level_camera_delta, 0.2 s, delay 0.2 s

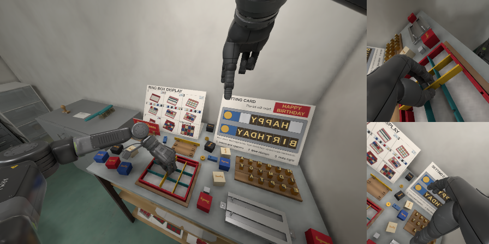R 109 104 304, 0 100 0, 25 0 97, 96, tips 15 -12 123, 24 105 124, 6 106 125, -10 40 66, -21 39 59. L -76 500 326, 13 99 -3, -89 13 44, 0, tips 15 -39 124, 24 -53 125, 6 -52 125, -10 -43 56, -22 -42 51. Base. Head 15 31. Camera 543, -1 58 82, 100 2 0

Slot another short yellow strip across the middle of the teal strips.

Rt500500500i499500500m500500500r500499501l500500500 L499502500t500490497i499505498m499506497r500500500l501501501
